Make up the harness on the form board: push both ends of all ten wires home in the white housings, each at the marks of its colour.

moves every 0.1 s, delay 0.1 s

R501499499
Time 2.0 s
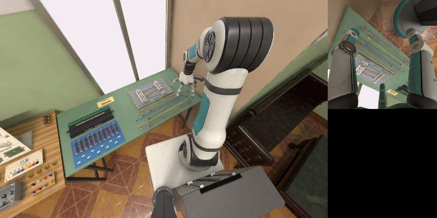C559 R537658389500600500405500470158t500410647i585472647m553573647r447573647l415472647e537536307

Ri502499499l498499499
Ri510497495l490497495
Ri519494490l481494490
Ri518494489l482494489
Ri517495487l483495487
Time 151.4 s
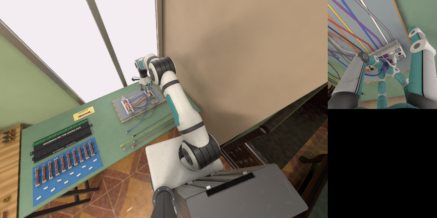C559 R464696419508599489582499558003t500491632i595469642m506507632r493507632l404469642e499584347

Rt500492502i515495489m504507501r497507502l488496490
Rt500493503m504506502r497507503l493498494
Rt500496502m501502501r499502501
hold
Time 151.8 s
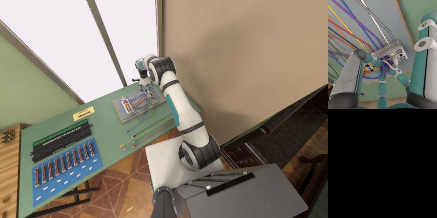C559 R465698418509599489582499558018t500483633i612464630m510514633r490514633l388464630e500584347

Rt500501500i501500499
R501490499501500501500
R501474499504500503500r500499500
R501460497506499505500t500501500
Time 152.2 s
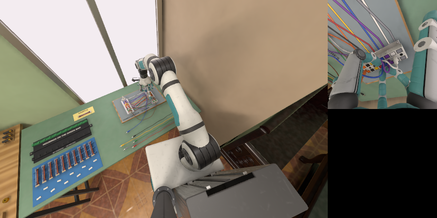C559 R464695418508599490582500558017t500483633i612464630m510513633r490514633l387463629e501579344

R501452493507498505500i502499498
R496460480506491505500
R488478459503479503500
R483494444501471501500
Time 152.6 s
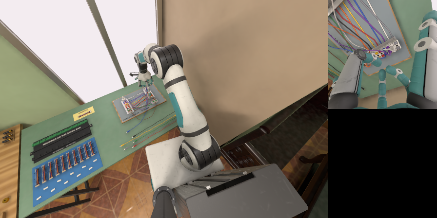C559 R462678412500600500575500566016t500484633i613463629m510513633r490513633l387463629e504561333

R481500440500469500500
R482501439499469500500
R482501439499469500500
R482502439500469500500
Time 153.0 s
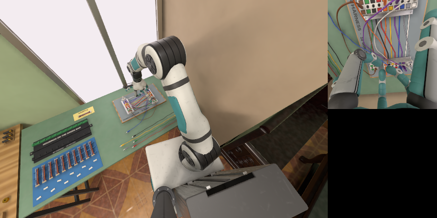C559 R454678386500600500537499593016t500484633i613463629m510513633r490513633l387463629e502551320

R482502439500469500500
R482502439499469500500
R482502439499469500500
R482504440499469500500
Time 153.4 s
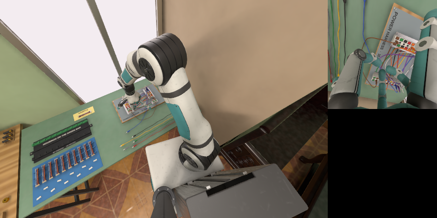C559 R446679360501600501490499599016t500484633i613463629m510513633r490513633l387463629e499545308

R483508442499471501500
R485517449499475501500
R488528458499480500500
R491533468499486500500
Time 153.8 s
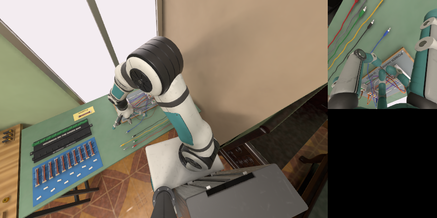C559 R438685336500600501451499587016t500484633i613463629m510513633r490513633l387463629e493545301

R494530477500491500500
R497519486500494501500
R500507494
R501500498
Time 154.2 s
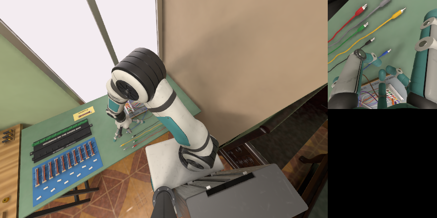C559 R436696327500600501439500580016t500484633i613463629m510513633r490513633l387463629e488549300

hold
hold
R500517500500499500500
R500534499500497500500
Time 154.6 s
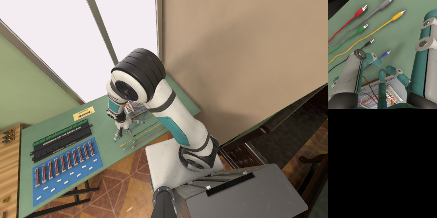C559 R436697327500600501439499580016t500484633i613463629m510513633r490513633l387463629e485551301

R500535499
R500524500500499500500
R501511500
hold
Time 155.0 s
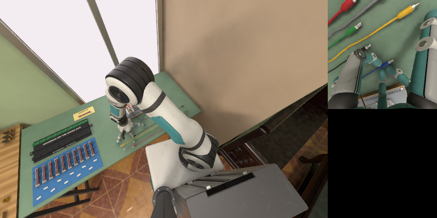C559 R435710327500600500437500578016t500484632i613463629m509513632r490512632l387463629e479558304

R502501499
Rt500501500m499499500r501499500
Rt500505500m497496500r503497500
hold
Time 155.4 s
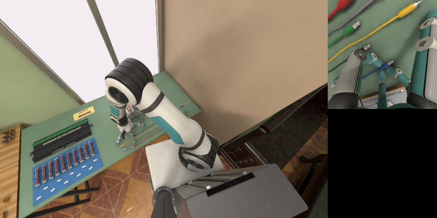C559 R435710327500600500437500578010t500488632i613463629m508511632r492511632l387463629e479558305

Rt500504501m498497501r503497501
Rt500500501r503497501
Rt500499500m501501500r503497500
Rt500501500m499500500r501500500
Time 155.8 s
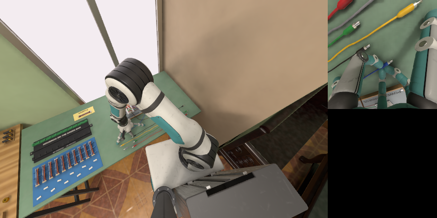C559 R435710327500600500437500578006t500489632i613463629m508509632r494508633l387463629e479558304

Rt500503498i499501501m498498498r501499498l501500501
Rt500506497i496501504m496496497r503497497l506502505
Rt500507495i493502506m496495496r504495496
Rt500506496l506502505
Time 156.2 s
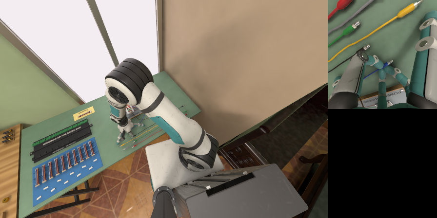C559 R435710327500600500437500578005t500491632i610464632m507509632r494508632l391465633e479558305

Ri494502505l506502505
Ri494502505l506502505
Rl506502505
hold
R502498499
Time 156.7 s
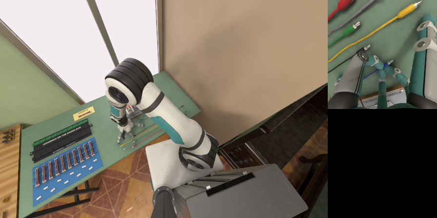C559 R435710327500600500437500578004t500491631i608465633m507509632r494508632l393465634e479558305

R502485500500501500500
R502472502500505500500i494502505m496495496l506502505
R504472508498516498500i494502505l506502504
R505480514496527495500
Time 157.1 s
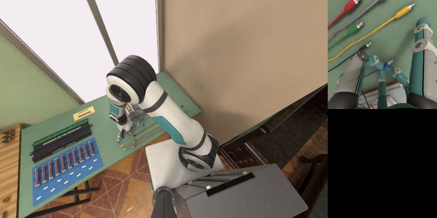C559 R436703328501600499442501582004t500491631i603467638m507509632r494508632l398467639e484553303

R506490518494533495500
R506497519494534496500l504501502
R507500519493534496500
R507500518492534497500l504501502
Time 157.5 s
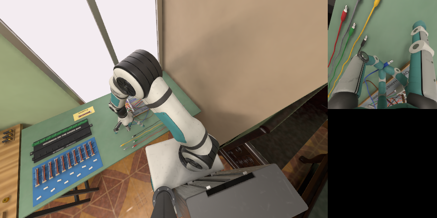C559 R438699336505599489488512599004t500491631i599468641m507509632r494508632l404469642e486555310

R508500518492534498500l504501502
R508499519493535499500
R508500518493535501500l504501502
R507500518493534502500
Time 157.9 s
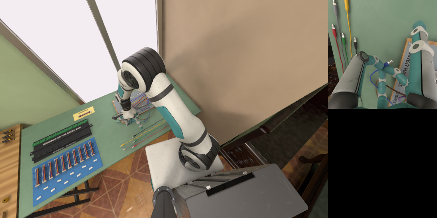C559 R441699343498597476540523589004t500491631i599468641m507509632r494508632l408470644e489558318

R507501519493534503500
R506502519493532503500
R500505519496521502500
R494508519499509501500
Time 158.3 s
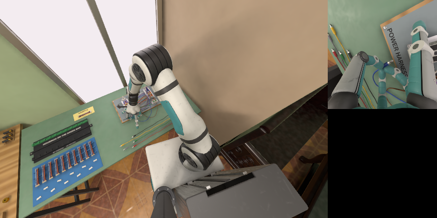C559 R442700352481594470575533557004t500491631i599468641m507509632r494508632l410471645e493560325

R495506511500503501500
R499502503
hold
hold
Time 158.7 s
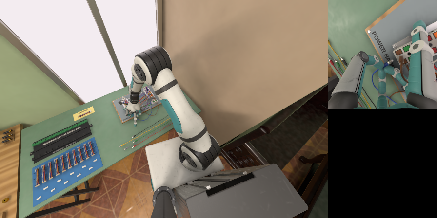C559 R440703356479593471577534554004t500491631i599468641m507509632r494508632l410471645e493562327

R499499505
R496498509
R496497507
R498495502
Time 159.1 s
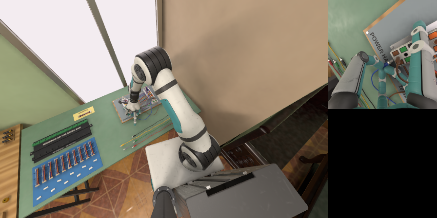C559 R439702358479593471577534554004t500491632i599468641m507509632r494508632l410471645e492564328

R497494502500500500500
R497494503
R498494504
R498493505
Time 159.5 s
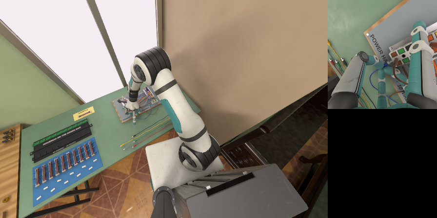C559 R438701359480593470577534554004t500491632i599468641m505510633r493507632l410471645e492563328

R498493506
R498494507
R499495506
R500496504t500505496l501500500
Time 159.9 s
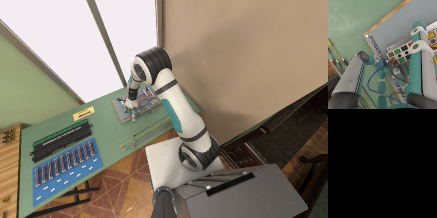C559 R437698361480593471577534554003t500491632i599468641m506507631r493507632l410471645e493563328

R500495504t500504497m498499499r504497497
R500496505
R499497505
R499498504
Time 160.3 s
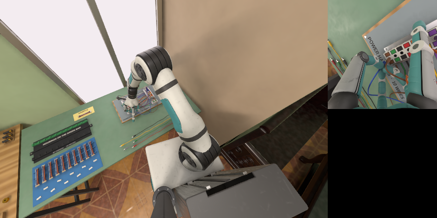C559 R437697363479593471577534554003t500491632i599468641m506506630r493508633l411471645e493563328

R499499503
R500497503
R503483498502500498500
R506468492505500496500
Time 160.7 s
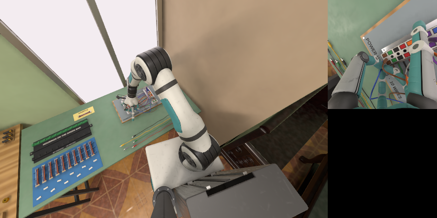C559 R436696364480594471578533554003t500491632i599468641m506506631r493508633l411471645e494562327

R506458489507500495500
R503457494507500494500
R491464509508500492500t500505497m497498499r504495496
R479476524509500490500t500504497m498499499r504496496
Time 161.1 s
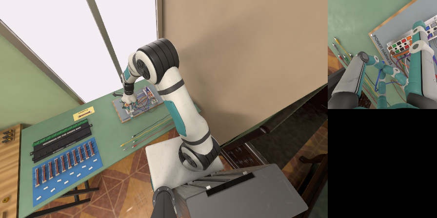C559 R437679363488597481580521556003t500491632i599468641m506506631r493508633l411471645e497552317

R469488534508500492500t500505496m497498498
R464496538507500494500r505495495
R464501539506500495500t500506496m497497498r505494495
R466506536504500495500t500506495m497497497
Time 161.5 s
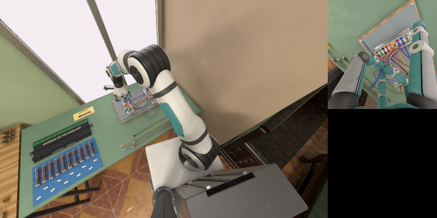C559 R424675378499600492581505558002t500491632i599468641m506506631r493508633l411471645e487564323

R478521523500500495500
R491535511496500495500r506494494
R504535506496500497500
R510526506498500499500
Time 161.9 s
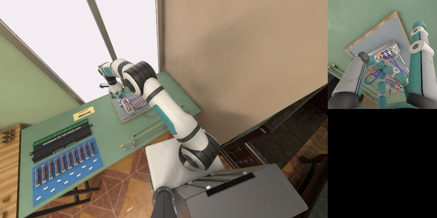C559 R416686387508599490582500558002t500492632i599468641m506506631r493508634l411471645e479582330

R508512504499500500500
R504503500
hold
R501499499
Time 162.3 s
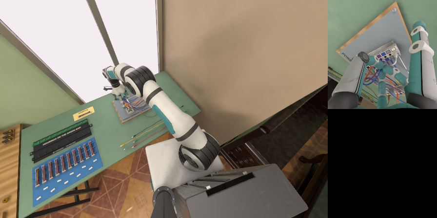C559 R418691388508599488582500558002t500492632i599468641m506506631r493508634l411471645e479584331

R501500500
R500503501
R500505501
R500506501
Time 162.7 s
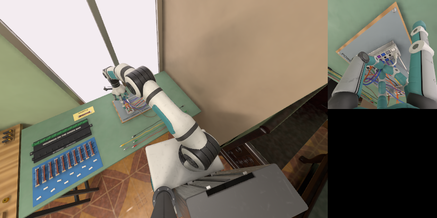C559 R418692389508599488582500558002t500492632i599468641m506506631r493508634l411471645e478586332

R501505501
R501503501
R502503501
R502503501
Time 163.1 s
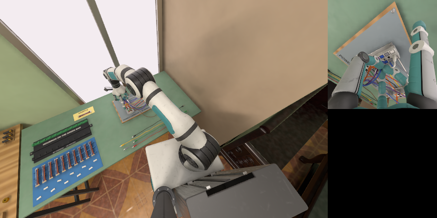C559 R417694390508599488582500558002t500491632i599468641m506506630r493508633l411471645e478588333

hold
hold
hold
R502503499t500508494m495496497r507492493l498500499
R502505499t500514488i501500499m492491492r510488488l496499498
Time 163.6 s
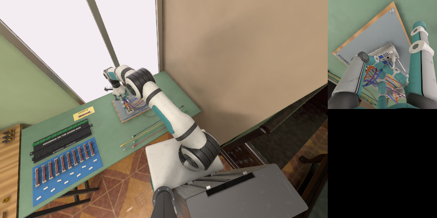C559 R417694390508599488582500558002t500491632i599468641m506506630r493508633l411471645e478588333

R502508499t500519482m489487487r513484482l497499499
R502509498t500519481i499500500l499500500
R502510498i497501502l502501501
R503512498i495501503
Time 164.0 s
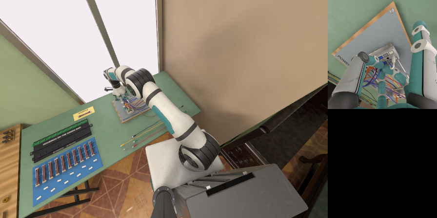C559 R417695390508599489582500558002t500491633i598468641m505505630r492508633l408470644e477589333

R503514498
R503512498
hold
hold
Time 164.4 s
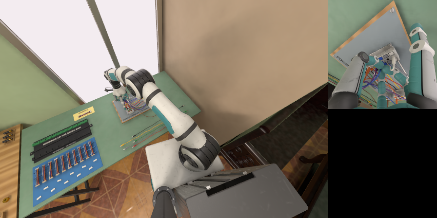C559 R417696391508599489581500558002t500491633i594469643m505505629r492508633l410471645e477589334

R503510498t500517483i501500499m491489490r513486484l498499499
R503508498t500508491i508498495m496496496r507493491l489496494
R503506498t500497498i515495489m502505502r501502498l484495490
R502504498t500493501i516495488m504508504r498505500
R502502498t500492502m505509505r498506501l488496491
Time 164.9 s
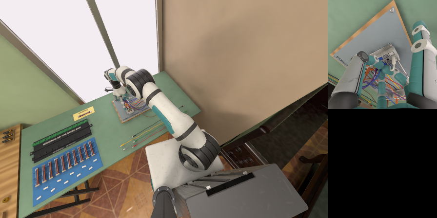C559 R417697390508599488581500558004t500490630i604466636m506507629r492509631l398467638e478589333

Ri506498495m504507504r498505501l491497493
Rt500499501m503505503r499502501l494498495
Rt500501500m501501501
Rm500499499r500499500
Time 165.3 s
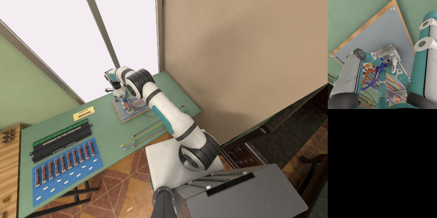C559 R418697390508599488582500558018t500484633i612463630m510515634r490514633l388464630e478589333

R501497499m499498499
R502484499503500502500
R502467499505501504500
R508454498507503505500
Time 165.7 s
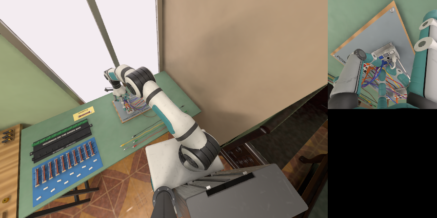C559 R418691389505600492582500557016t500484633i612463630m509513633r490513633l388464630e480581330

R516452497508505505500
R535466496506512503500
R556486496502520501500
R568499496500525500500
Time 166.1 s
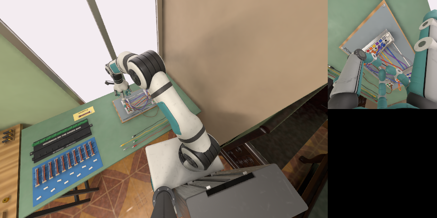C559 R432677389500600500591500542016t500484633i612463630m509513633r490513633l388464630e492561324

R570501495499526500500
R569501494499526499500
R569501495500525499500
R569502495500525499500
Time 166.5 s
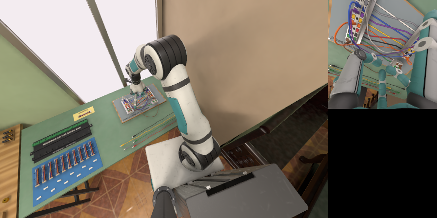C559 R462678387500600500600500504016t500484633i612463630m509513633r490513633l388464630e506550321

R569502495500526499500
R569501495500526499500
R569501495500525500500
R569501495500525500500
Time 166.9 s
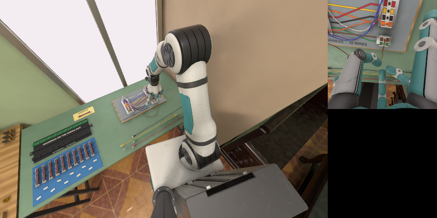C559 R492679385499600500594501465016t500484633i612463630m509513633r490513633l388464630e519543319

R569502495500525499500
R567506495500524499500
R564510495500523499500
R557520496500520499500
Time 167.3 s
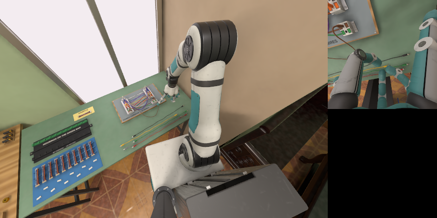C559 R521682383499600500574501433016t500484633i612463630m509513633r490513633l388464630e531541318

R548531497500515499500
R537533497500511499500
R527528498500508499500
R515516498500504499500
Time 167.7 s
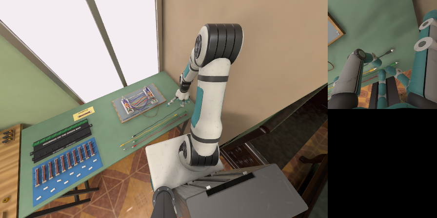C559 R537695382500600500560500420016t500484633i612463630m509513633r490513633l388464630e537547326

R506505499
hold
hold
hold
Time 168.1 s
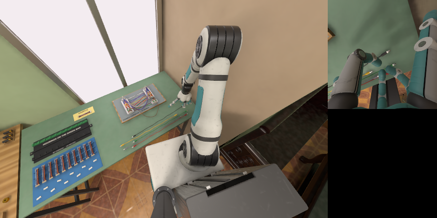C559 R539696382500600500560500420016t500484633i612463630m509513633r490513633l388464630e538547328

hold
R500500499
R499500499
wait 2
R501518500500501500500
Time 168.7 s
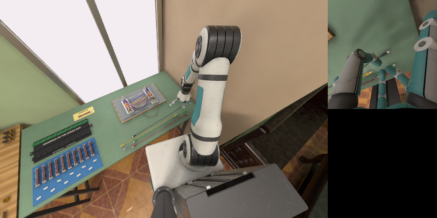C559 R539696382500600500560500420016t500484633i612463630m509513633r490513633l388464630e538547328

R501534500
R501534500500501500500
R501524500
R501512499
